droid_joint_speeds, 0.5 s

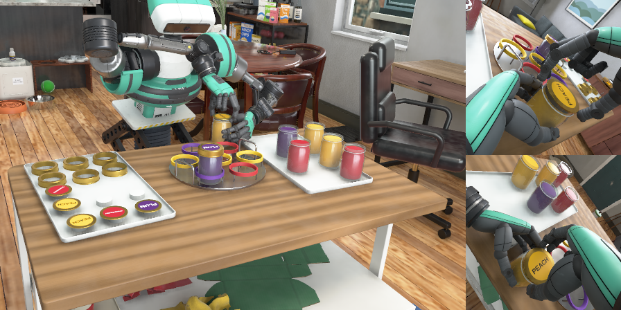R joints 141 35 -102 134 77 -73 87, 421 -1 103, 1 -1 -100, 96 27 1, 67, tips 15 6 124, 24 87 125, 6 88 125, -10 41 64, -21 39 57. L joints 33 57 -35 129 102 -28 33, 421 -1 53, -33 -91 -25, -94 34 -1, 59, tips 15 -9 125, 21 -83 125, 4 -84 125, -13 -84 122, -28 -79 109. Torso joints 119. Base. Camera 1612 -965 580, -71 60 -37, 63 77 6

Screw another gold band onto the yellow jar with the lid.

[0.02, 0.03, 0.03, 0.00, 0.04, -0.01, -0.03, 0.21, 0.000, -0.007, 0.000, 0.000, 0.008, 0.000, 0.000, 0.007, 0.000, 0.000, 0.000, 0.003, 0.000, 0.000, 0.003, 0.00, 0.00, 0.00, 0.00, 0.00, 0.00, 0.00, 0.54, 0.000, 0.000, 0.000, 0.000, 0.000, 0.000, 0.000, 0.000, 0.000, 0.000, 0.000, 0.000, 0.000, 0.000, 0.000, 0.000, 0.000, 0.000, 0.000]
